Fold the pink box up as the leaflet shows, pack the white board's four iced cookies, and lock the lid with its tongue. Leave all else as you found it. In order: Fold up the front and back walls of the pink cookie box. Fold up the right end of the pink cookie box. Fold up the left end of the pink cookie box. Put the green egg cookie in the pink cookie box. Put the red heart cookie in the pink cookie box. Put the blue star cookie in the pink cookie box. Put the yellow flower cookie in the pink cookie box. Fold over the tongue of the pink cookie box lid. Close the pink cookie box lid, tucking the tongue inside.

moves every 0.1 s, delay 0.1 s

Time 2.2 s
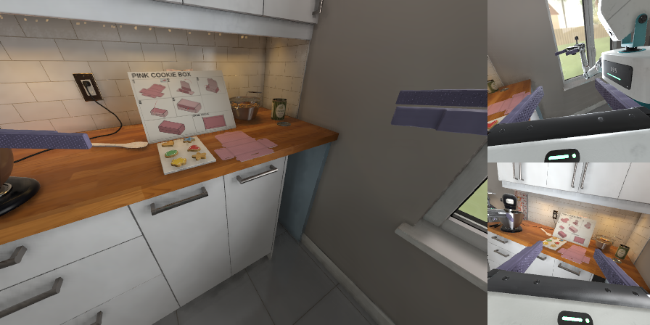C531 R565514320424509565564495576128e619582266 L441526291599508512512503401128e378576233

hold
R500498500 L500498500
R500494500e500494500 L500494500e500494500
R500488500e499488500 L500488500e500487499
R500482500e499482500 L500482500e500482499
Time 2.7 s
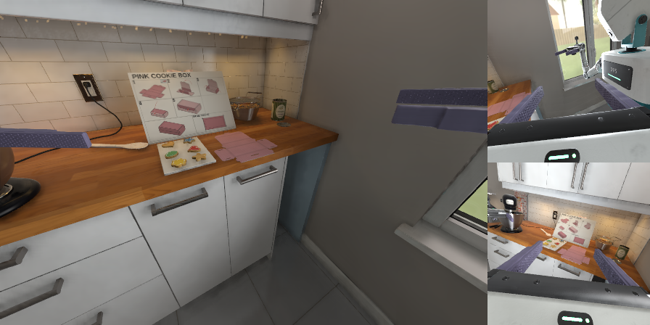C531 R565513320424509565564495576128e619583266 L441525291599508512512503401128e378577233

R500478500e501477500 L500477500e500478501
R500473500e504473501 L500473500e499475503
R500475500e503475501 L500476500e499478502
R500481500e500481500 L500481500e500481500
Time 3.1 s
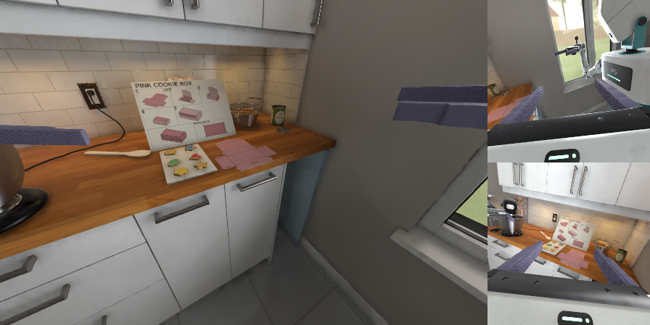C531 R565512320424509565564495576128e620582267 L441524291599508512512503401128e378576233

R500482500e499482500 L500482500e500482499
R500482500e499482500 L500482500e500482499
R500481500e500481500 L500481500e500481500
R500482500e499482499 L500481500e500481500
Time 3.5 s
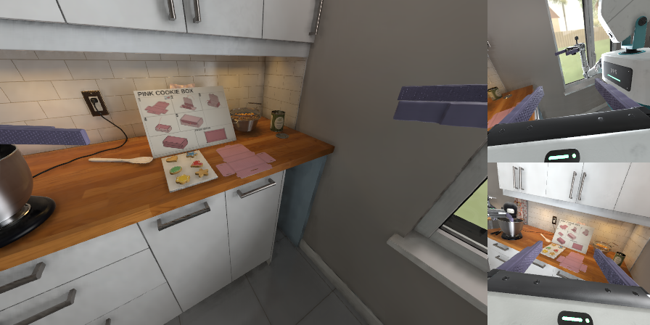C531 R565512320424509565564495576128e620581267 L441524291599508512512503401128e378576233

R500479500e500480500 L500479500e500480500
R500479500e500479500 L500480500e500480500
R500481500e499481500 L500481500e500480499
R500480500e500480500 L500480500e500480500
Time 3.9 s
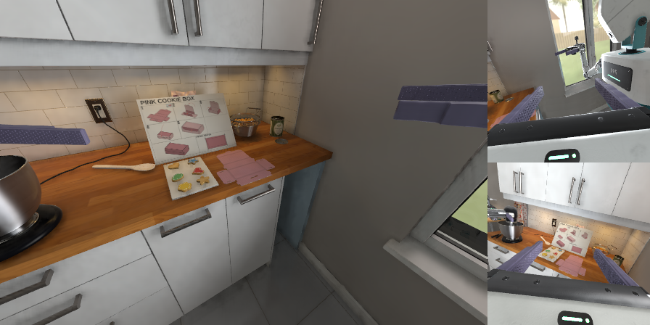C531 R565512320424509565564495576128e620581267 L441524291599508512512503401128e378575233

R500480500e500480500 L500480500e500480500
R500480500e500480500 L500480500e500480500
R500482500e498483500 L500482500e500481499
R500487500e496487499 L500487500e501484497
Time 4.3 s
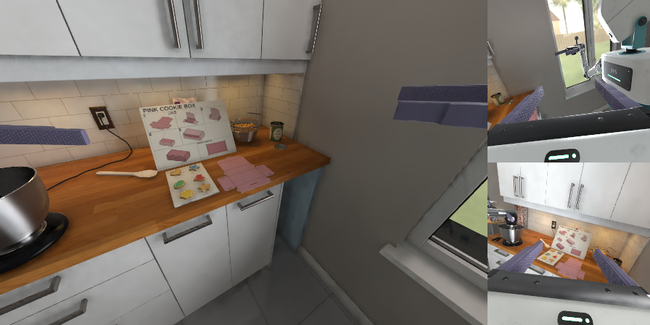C531 R565512320424509565564495576128e619581267 L441524291599508512512503401128e378575233

R500493500e496493499 L500493500e501491497
hold
hold
hold
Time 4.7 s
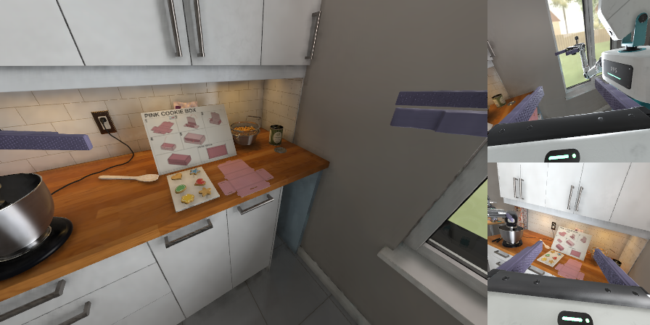C531 R565514320424509565565495576128e618583266 L441526291599508512512503401128e378576232

hold
hold
B500500497
B500500489
B500500477
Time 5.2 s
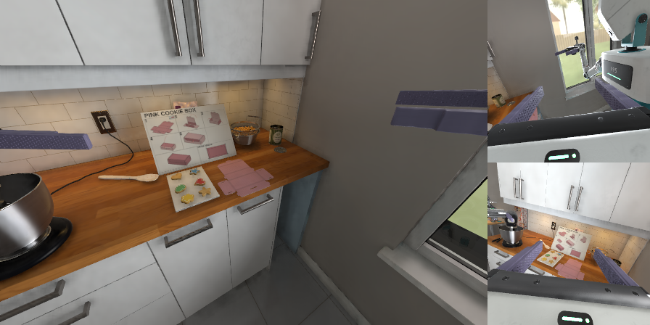C531 R565514320424509565564495576128e619582266 L441526291599508512512503401128e379576233

R501500500 B500500464
B500500453
R501500499 L501500501 B500500443
R501500499 B500500436
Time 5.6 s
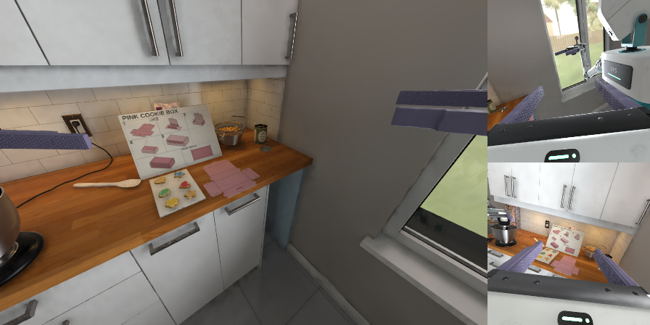C531 R565514320424509565565495576128e620582264 L441526291599508512512503401128e379576236

B500500430
B500500426
B500500424
B500500425
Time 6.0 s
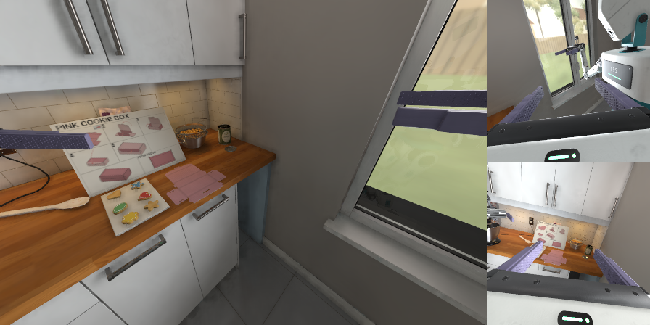C531 R566514320424509565564495576128e618582266 L441526292599508512512503401128e379576233

L500499500500500500500 B500500428
B500500432
L500500500 B500500439
B500500447
